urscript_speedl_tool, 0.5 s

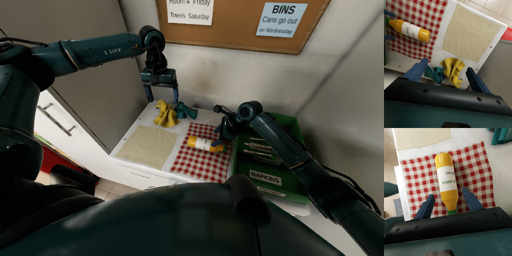R 105 484 362, -43 89 13, 25 -2 97, 67. L -114 330 438, 0 100 0, -99 0 16, 93. Base. Camera 581, 0 75 66, 100 0 0

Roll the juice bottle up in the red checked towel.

speedl(in_tool([0.001, -0.027, -0.045, 0.10, -0.22, -0.59]), a=5) # right
rq_move(115) # right
speedl(in_tool([0.042, -0.008, 0.031, 0.00, 0.00, -0.37]), a=5) # left
rq_move(58) # left
set_base([0.000, 0.000, 0.000])
